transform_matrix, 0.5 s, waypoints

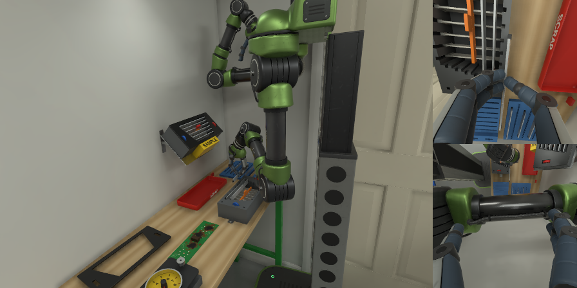R 253 -229 1513, 0 0 -100, 100 0 0, 126, tips 0 -75 146, 12 74 147, -12 74 147. L 305 -49 964, 0 -2 -100, 99 -12 0, 0, tips 0 7 144, 12 -7 146, -12 -7 147. Base. Camera -54 969 1471, 40 -86 -31, -92 -40 -7
right matrix: 0.000 1.000 -0.002 0.253 1.000 0.000 0.002 -0.229 0.002 -0.002 -1.000 1.513; gripper: 0.126; thumb: 0.000 -0.075 0.146; index: 0.012 0.074 0.147; middle: -0.012 0.074 0.147
left matrix: 0.119 0.993 -0.002 0.305 0.993 -0.119 -0.016 -0.049 -0.016 0.000 -1.000 0.964; gripper: 0.000; thumb: 0.000 0.007 0.144; index: 0.012 -0.007 0.146; middle: -0.012 -0.007 0.147
base: 0.000 0.000 0.000

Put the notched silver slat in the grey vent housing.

right matrix: 0.000 1.000 -0.003 0.253 1.000 0.000 0.001 -0.228 0.001 -0.003 -1.000 1.514
left matrix: 0.118 0.993 -0.004 0.262 0.993 -0.118 -0.009 0.057 -0.010 -0.003 -1.000 0.958; thumb: 0.000 -0.006 0.138; index: 0.012 0.005 0.141; middle: -0.012 0.006 0.141
